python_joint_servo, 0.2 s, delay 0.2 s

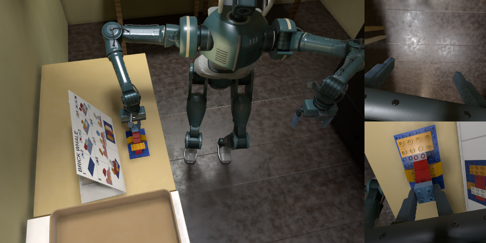R joints 26 95 -49 114 -96 67 10, 320 -453 98, 0 0 -100, 22 -98 0, 31. L joints 120 46 -104 92 110 -97 44, 477 246 351, 0 0 -100, 0 100 0, 110. Torso joints 354. Base. Camera 1158 -295 1292, -59 5 -81, 2 100 4
right.servo_j([0.457, 1.653, -0.859, 1.991, -1.671, 1.175, 0.169])
right.gripper.move(0.031)
left.servo_j([2.087, 0.807, -1.823, 1.603, 1.925, -1.688, 0.771])
left.gripper.move(0.110)
torso.move(0.354)
base.move(0.000, 0.000, 0.000)

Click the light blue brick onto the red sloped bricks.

right.servo_j([0.451, 1.647, -0.866, 1.988, -1.684, 1.164, 0.173])
right.gripper.move(0.000)
